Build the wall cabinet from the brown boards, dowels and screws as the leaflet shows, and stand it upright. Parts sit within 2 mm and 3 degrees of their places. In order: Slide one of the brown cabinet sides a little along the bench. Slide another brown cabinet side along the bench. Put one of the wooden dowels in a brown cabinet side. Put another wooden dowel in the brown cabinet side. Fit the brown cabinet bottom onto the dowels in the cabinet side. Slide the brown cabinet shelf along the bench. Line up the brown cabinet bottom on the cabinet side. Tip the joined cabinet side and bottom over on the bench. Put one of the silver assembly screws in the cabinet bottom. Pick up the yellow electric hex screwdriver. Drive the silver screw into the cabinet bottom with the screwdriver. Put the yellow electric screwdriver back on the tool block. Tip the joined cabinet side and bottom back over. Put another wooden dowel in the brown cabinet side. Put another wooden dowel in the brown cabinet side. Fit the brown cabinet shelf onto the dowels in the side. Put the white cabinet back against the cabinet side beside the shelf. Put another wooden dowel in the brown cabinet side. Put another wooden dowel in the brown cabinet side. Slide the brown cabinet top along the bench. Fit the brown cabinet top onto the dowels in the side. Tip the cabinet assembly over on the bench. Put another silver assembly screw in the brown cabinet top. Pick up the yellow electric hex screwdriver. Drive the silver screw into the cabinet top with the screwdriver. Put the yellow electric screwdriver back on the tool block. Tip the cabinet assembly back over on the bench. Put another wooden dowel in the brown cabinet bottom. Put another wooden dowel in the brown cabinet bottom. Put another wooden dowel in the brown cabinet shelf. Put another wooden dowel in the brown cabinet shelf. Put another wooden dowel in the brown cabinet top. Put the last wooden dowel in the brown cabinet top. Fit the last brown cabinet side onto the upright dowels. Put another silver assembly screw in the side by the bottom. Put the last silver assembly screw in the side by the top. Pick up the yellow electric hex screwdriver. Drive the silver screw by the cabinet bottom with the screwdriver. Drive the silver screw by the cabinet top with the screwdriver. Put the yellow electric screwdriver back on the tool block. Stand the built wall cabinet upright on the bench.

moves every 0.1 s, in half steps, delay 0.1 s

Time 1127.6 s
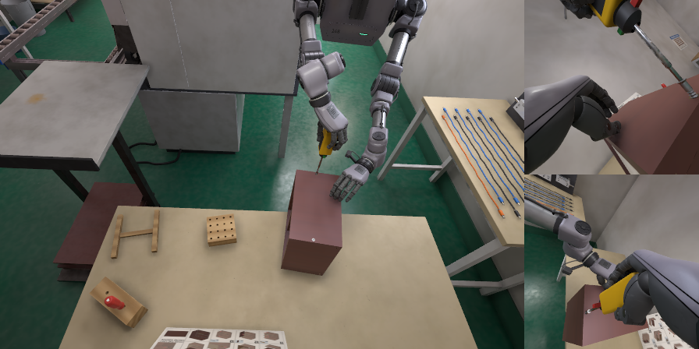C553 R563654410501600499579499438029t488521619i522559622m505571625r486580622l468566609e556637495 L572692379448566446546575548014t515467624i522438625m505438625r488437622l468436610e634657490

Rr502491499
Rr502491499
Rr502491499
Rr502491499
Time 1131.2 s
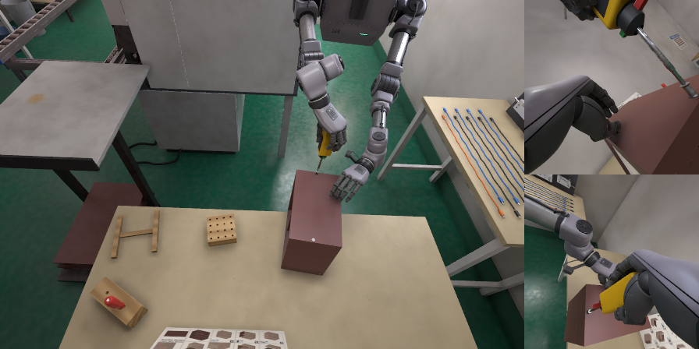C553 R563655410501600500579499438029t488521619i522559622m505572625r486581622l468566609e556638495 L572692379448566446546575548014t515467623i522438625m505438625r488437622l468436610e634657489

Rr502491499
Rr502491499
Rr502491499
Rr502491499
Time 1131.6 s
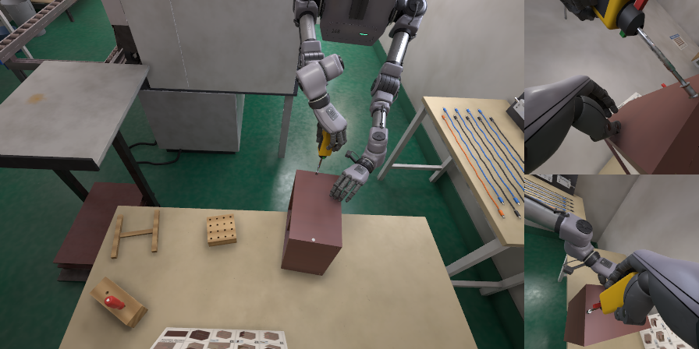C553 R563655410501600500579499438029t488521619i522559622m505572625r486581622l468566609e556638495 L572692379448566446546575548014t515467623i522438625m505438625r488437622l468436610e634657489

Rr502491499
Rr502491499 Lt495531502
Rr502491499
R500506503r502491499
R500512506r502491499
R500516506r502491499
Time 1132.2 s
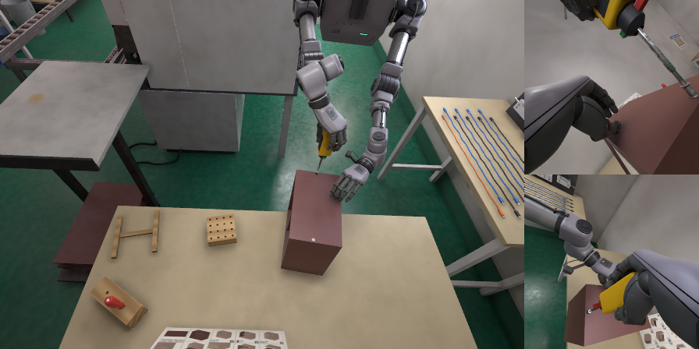C553 R563655410501600500579499438029t488521619i522559622m505572625r486580622l468566609e556638495 L572692379448566446546575548015t515468624i522438625m505438625r488437622l468436610e634657490

R500518506r502491499
R500520506r502491499
R501522508i498478488r502491499
Rr502491499 Lt495529502
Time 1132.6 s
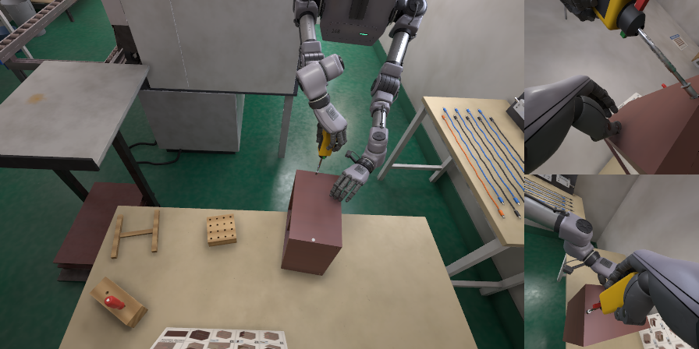C553 R563655410501600499579499438028t488521618i522558622m505572624r486580622l468566609e556639496 L572692378448566446546575548015t515468624i522438625m505438625r488437622l468436610e634657490

Rt525555476r502491499
R499524507r502491499
Rr502491499
R499522507t532557473i499482492m500482494
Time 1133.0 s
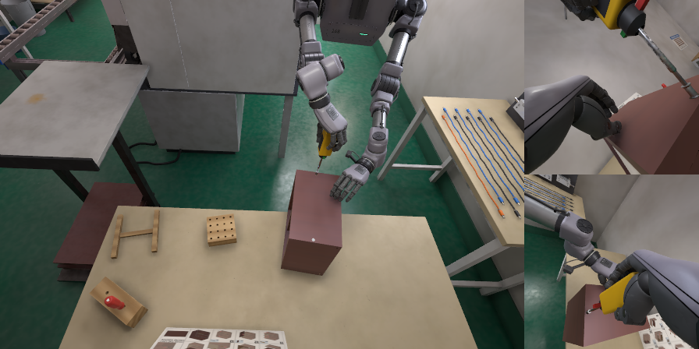C553 R564656410501600499579499438028t488521618i522558622m505572624r486580622l468566609e556639496 L572692378448566446546575548015t516467624i522438625m505438625r488437622l468436610e634657490

Lt494529501
hold
hold
hold
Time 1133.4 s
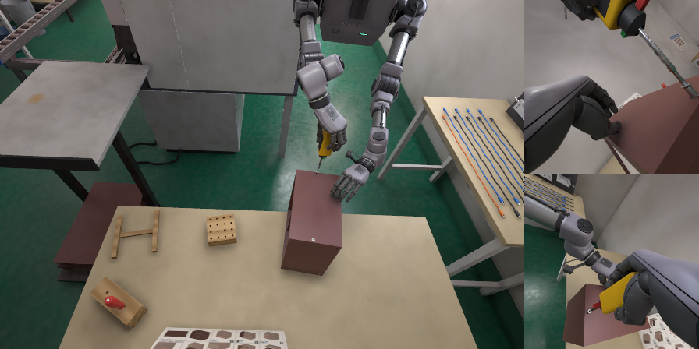C553 R563656410501600499579499438029t488522619i522559622m505572625r486581622l468566609e556639496 L572692379448566446546575548014t516467624i522438625m505438625r488437622l468436610e634657490

Lt494529501
R500522506
Rt531556473i498480490
Lt494529502
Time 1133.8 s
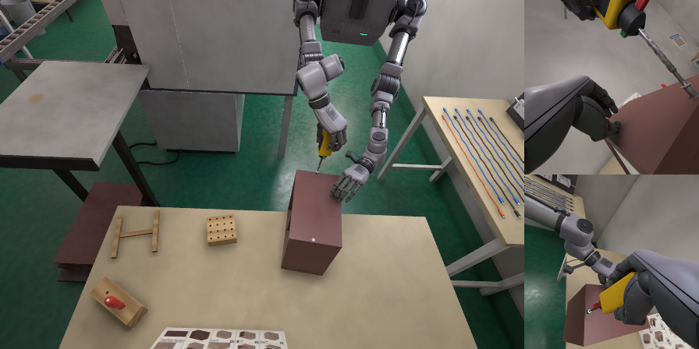C553 R563656410501600499579499438029t488522619i522559622m505572625r486581622l468566609e556639496 L572692378448566446546575548015t515467623i522438625m505438625r488437622l468436610e634657490

R499522507
Lt494528502
hold
R500522506
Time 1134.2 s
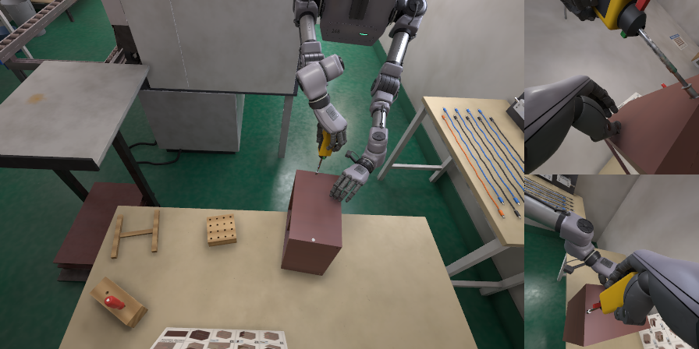C553 R563656410501600499579499439029t488522619i522559622m505572625r486581622l468566609e556639496 L572692378448566446546575548015t515468623i522438625m505438625r488437622l468436610e634657490

hold
R499522507
R499522507
hold
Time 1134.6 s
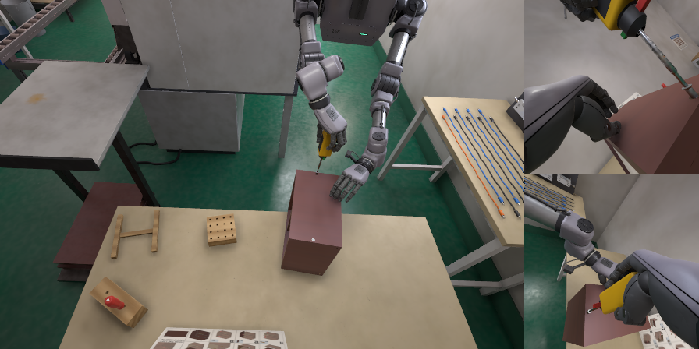C553 R563656410501600499579499439029t488522618i522559622m505572625r486581622l468566609e556639496 L572692379448566446546575548015t515468623i522438625m505438625r488437622l468436610e634657490

hold
R500522506
hold
R500522506
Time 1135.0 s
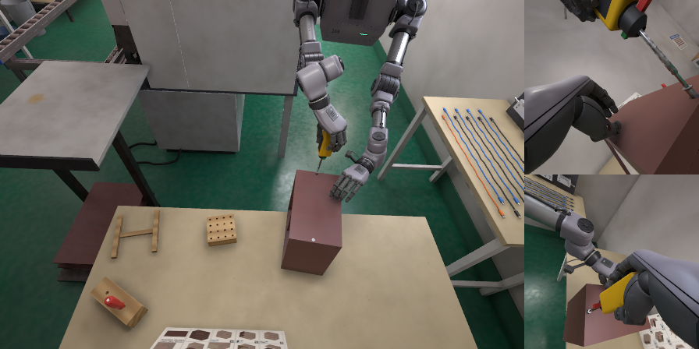C553 R564656410501600499579499439029t488522618i522559622m505572625r486581622l468566609e556639496 L572692379448566446546575548015t515468623i522438625m505438625r488437622l468436610e634657490

hold
R499522507
hold
hold
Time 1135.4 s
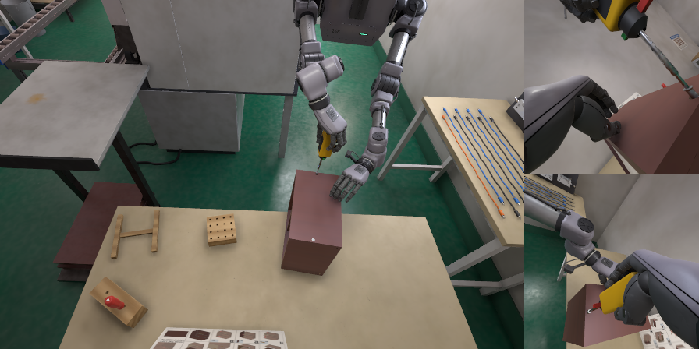C553 R564657410501600499579499439029t488522618i522559622m505572625r486581622l468566609e556639496 L572692379448566446546575548015t515468623i522438625m505438625r488437622l468436610e634657490

R499522504
hold
R499522507
Lt494527502
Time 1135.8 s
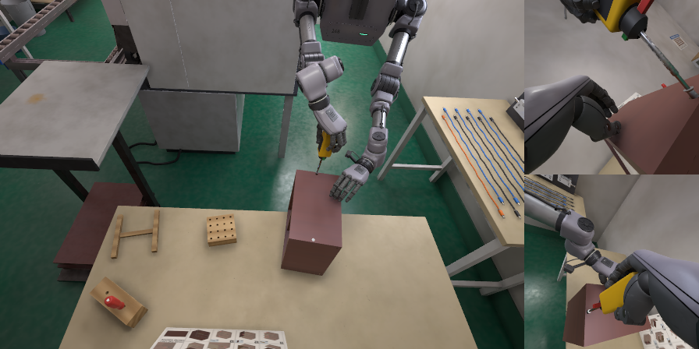C553 R563657410501600499579499439029t488522618i522559622m505572625r486581622l468566609e556639496 L572692379448566446546575548015t515467623i522438625m505438625r488437622l468436610e634657490

R500522506
hold
hold
R499522507
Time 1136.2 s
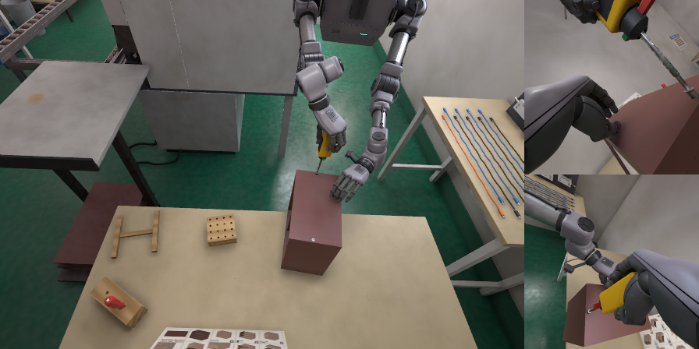C553 R563657410501600499579499439029t488522618i522559622m505572625r486581622l468566609e556639496 L572692379448566446546575548015t515467623i522438625m505438625r488437622l468436610e634657490

Lt495528503
hold
hold
R499520504
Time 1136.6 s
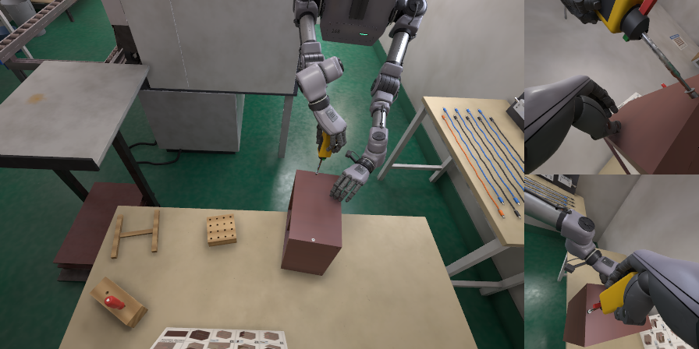C553 R564657410501600499579499439029t488522618i522559622m505572625r486581622l468566609e556640496 L572692379448566446546575548014t516466625i522438625m505438625r488437622l468436610e634657490

Lt494529501
hold
hold
Lt494530501
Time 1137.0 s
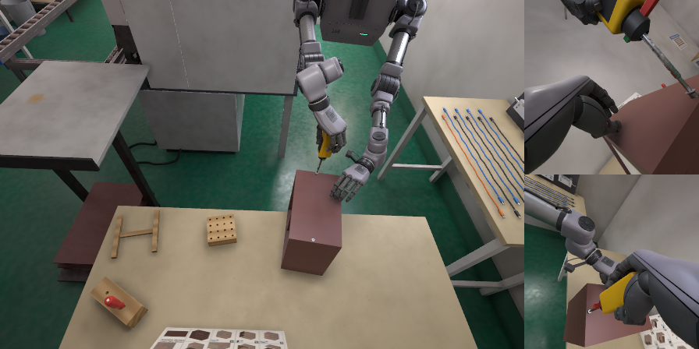C553 R564658410501600500579499439029t488522618i522559622m505572625r486581622l468566609e556640496 L572692379448566446546575548013t516466624i522438625m505438625r488437622l468436610e634657490

Lt494530501
Lt494529501
hold
Lt494528501
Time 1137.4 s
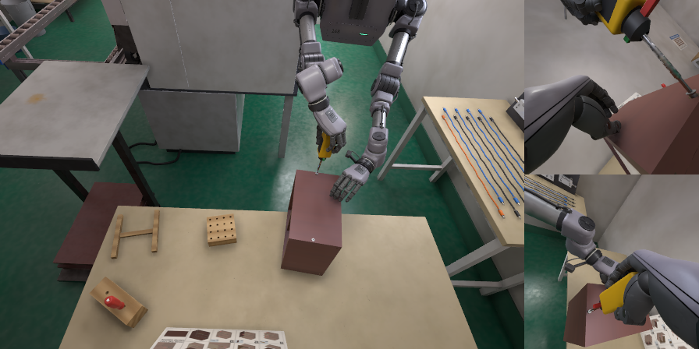C553 R564658410501600500580499439029t488522618i522559622m505572625r486581622l468566609e556640496 L572692379448566446546575548014t515466624i522438625m505438625r488437622l468436610e634657490

hold
hold
hold
Lt495528502
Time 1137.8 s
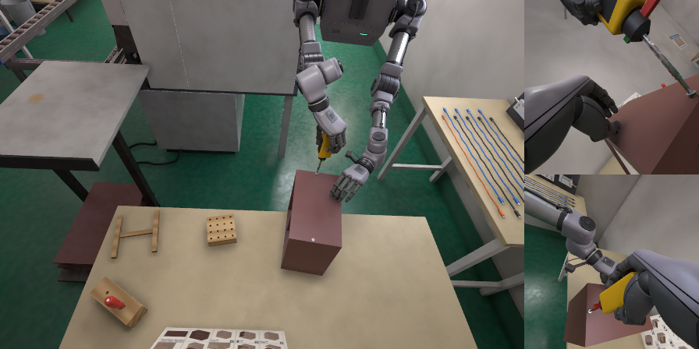C553 R564658410501600500580499439029t488522618i522559622m505572625r486581622l468566609e556640496 L572692379448566446546575548014t515467623i522438625m505438625r488437622l468436610e634657490

hold
hold
Rt530556474m500480493
hold
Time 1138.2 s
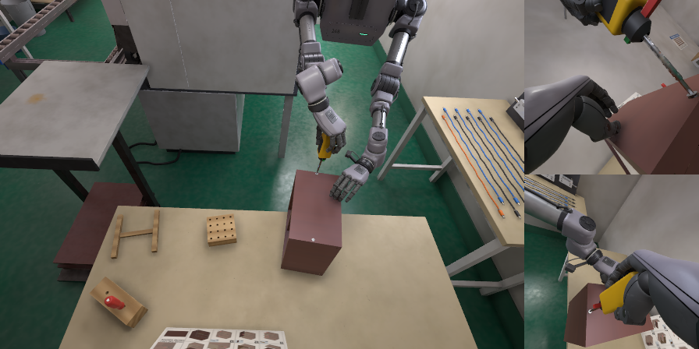C553 R564659410501600500580499440029t488522618i522559622m505572625r486581622l468566609e556640496 L572692379448566446546575548014t515467623i522438625m505438625r488437622l468436610e634657489

Lt496528502
hold
hold
Lt496529503
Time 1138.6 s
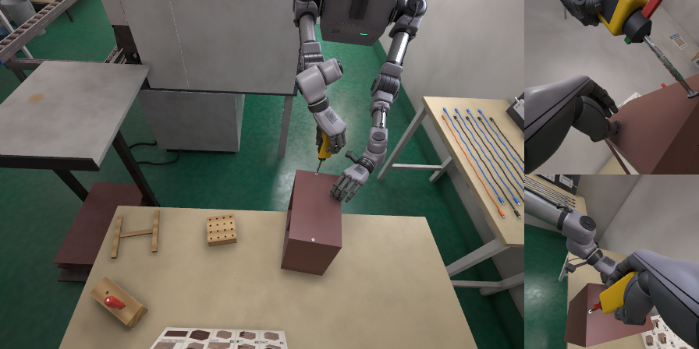C553 R564659410501600500580499440029t488522618i522559622m505572625r486581622l468566609e556640496 L572692379448566446546575548014t515467623i522438625m505438625r488437622l468436610e634657489

hold
hold
hold
hold
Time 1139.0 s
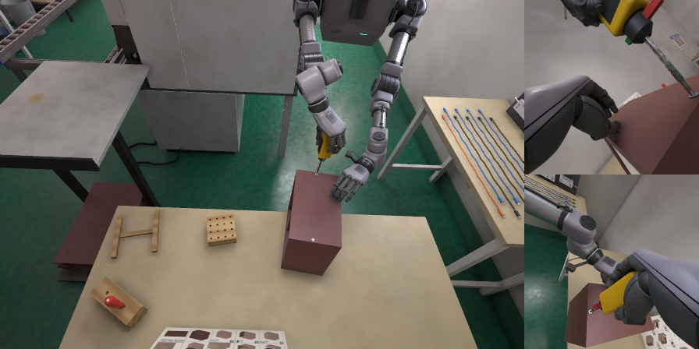C553 R564659410501600500580499440029t488522618i522559622m505572625r486581622l468566609e556640496 L572692379448566446546575548014t515466624i522438625m505438625r488437622l468436610e634657490

Lt495530501
hold
hold
hold
